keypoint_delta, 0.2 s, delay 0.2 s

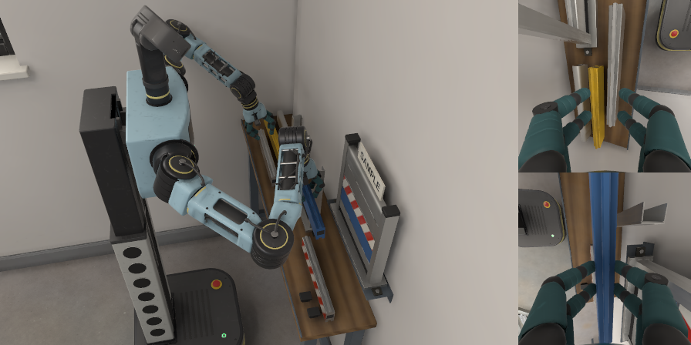R 124 1035 990, 22 97 7, 96 -23 18, 19, tips 19 -17 130, 19 17 131, -19 17 131, -19 -17 131. L -1 1161 1425, 31 95 6, -93 32 -17, 37, tips 19 27 131, 19 -27 131, -19 -27 131, -19 27 131. Base. Camera 1309, -1 69 72, 100 1 0

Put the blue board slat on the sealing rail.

R485450605505498506478506501t500523489i500465479m500465479r500535479 L496507514497501499505497502t500499500i500499500m500501500r500500500 B500500500
